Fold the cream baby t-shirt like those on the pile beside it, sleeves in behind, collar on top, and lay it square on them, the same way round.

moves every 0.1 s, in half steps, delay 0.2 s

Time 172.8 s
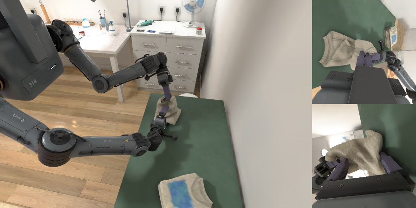C543 R511666402531521593494598480093e421613319 L516648411523571434475438425005e425634432

L502516510493502504500
L506514514493502504500
L506514514493502504500
L506514514493502504500
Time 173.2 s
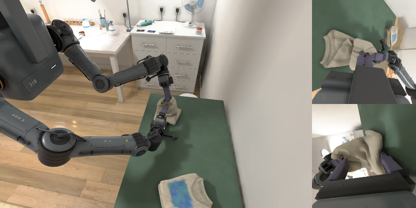C543 R511666402531521593494598480093e421613319 L516652413519569430476434429005e427633432

L503516514492502506500
L503514514492504506500
L505512513493504504500
L505512513494502506500
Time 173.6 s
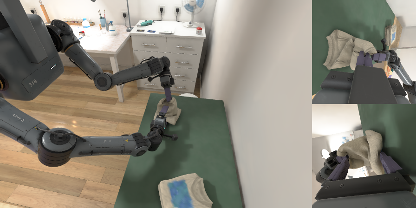C543 R511666402531521593494598480093e421613319 L518655416515565426478429433005e429631433

L503512511494502506500
L503510511493502504500
L502510510493502504500
L503508508494502503500
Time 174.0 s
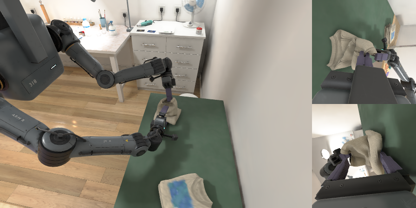C543 R511666402531521593494598480093e421613319 L518657419511562423479425437005e432629435

L503506508494502503500
L502506507496502504500
L502504504
hold
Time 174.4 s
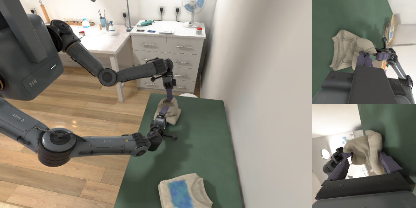C543 R511666402531521593494598480093e421613319 L519659421508560420480422440005e434628437

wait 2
R500500500500500500497
hold
R500502500500500500495
hold
R500504503497500500495
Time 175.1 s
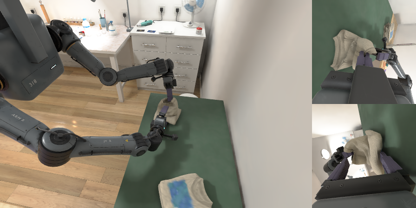C543 R511666402531521593494598480091e421613319 L519659421508560420481422440005e434627437

R500506503496500502500
R501508501494500503495
R500510500493500502500
R500510500493500502495
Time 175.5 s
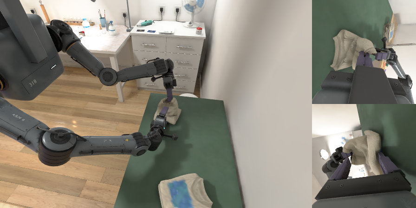C543 R511668403530523592493597478078e422612319 L519659421508560420481422440005e434627437

R500512500492500503500
R501512501492500503495
R500510503493500502500
R500508500493500502495
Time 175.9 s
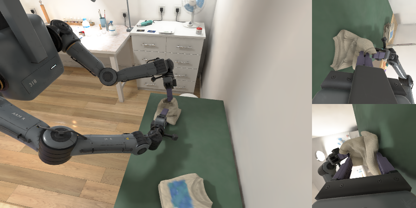C543 R511670403530529591491596472068e423611320 L519659421508560420481422440005e434627437

R499510499494500503500
R500508500494500503495
R499512499493500502500
R500508500494500500495
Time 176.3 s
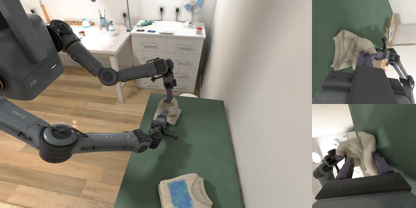C543 R511672403529534589489594468058e423609320 L519659421508560420481422440005e434627437

R500510497496500502500
R500508500496500502495
R499510499493500502500
R500506500493500502495
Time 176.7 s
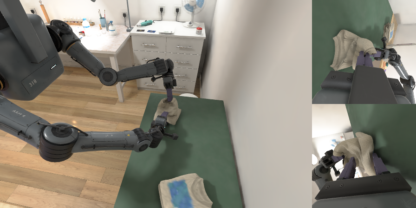C543 R511673402529537588488593464046e424608320 L519659421508560420481422440005e434627437

R500506497
R499502499496500502495
R500504497494500503500
R500502497496500502495
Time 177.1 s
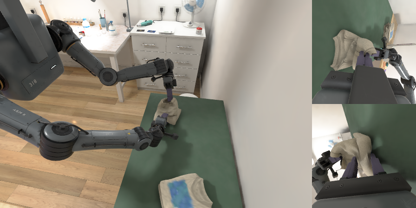C543 R511674402529541587487591461035e424607321 L519659421508560420481422440005e434628437

R499504499494500500500
R499502499496500502495
hold
R501500499500500500495
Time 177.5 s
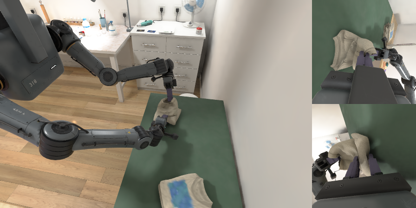C543 R511675402528545585486589457025e425605321 L519659421508560420481422440005e434627437

hold
R500500500500500500495
hold
R500500500500500500495
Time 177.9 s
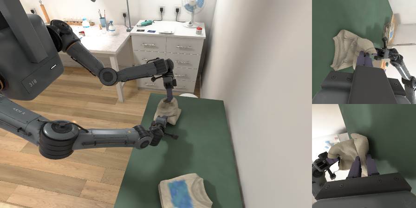C543 R511675401528545585486589457016e425605321 L519659421508560420481422440005e434627437

hold
R500500500500500500497
L499502501
R500500500500500500497 L499504504499502501500
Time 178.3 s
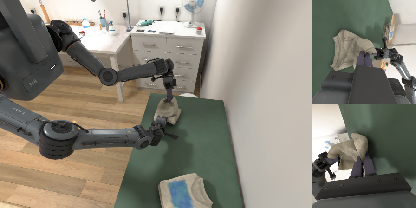C543 R511675401528545585486589457009e425605321 L519659421508560420481422440005e434627437

L502508507497504503500
L503510511496504504500
L503512511494504506500
L502516513494504506500
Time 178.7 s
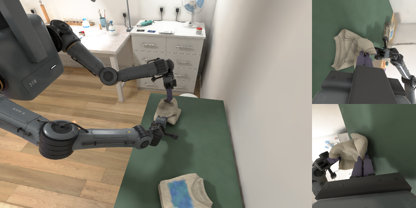C543 R511675401528545585486589457008e425605321 L519660422505559419481421441005e436627439

L500516511494506506500
L500518511494506506500
L502518510494506506500
L502518510493506507500
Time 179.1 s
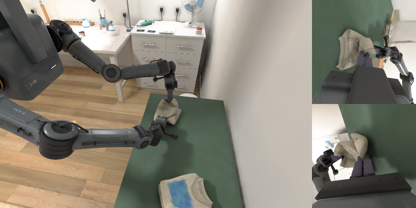C543 R511675401528545585486589457008e425605321 L520664425500555417482418446004e439624443

L500518508493506507500
L499518507493506504500
L500518506493504504500
L502516504494504506500
